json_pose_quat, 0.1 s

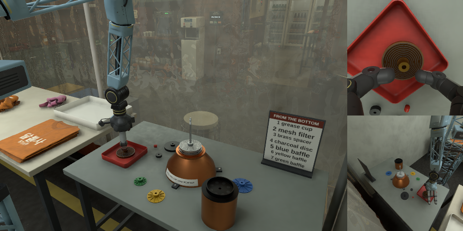R 561 -188 60, 7 4 -100, 90 44 8, 32, tips 0 -29 158, 30 125 157, 0 27 160, -30 123 159. Camera -402 -689 693, 88 22 -42, 22 -97 -3
{"arm": {"position": [0.561, -0.188, 0.060], "rotation": [0.020, 0.529, 0.847, 0.036], "gripper": 0.032, "thumb": [0.000, -0.029, 0.158], "index": [0.030, 0.125, 0.157], "middle": [0.000, 0.027, 0.160], "ring": [-0.030, 0.123, 0.159]}}

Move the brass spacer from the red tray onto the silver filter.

{"arm": {"position": [0.562, -0.187, 0.039], "rotation": [0.026, 0.529, 0.847, 0.044], "thumb": [0.000, -0.028, 0.158], "index": [0.030, 0.124, 0.157], "ring": [-0.030, 0.125, 0.156]}}
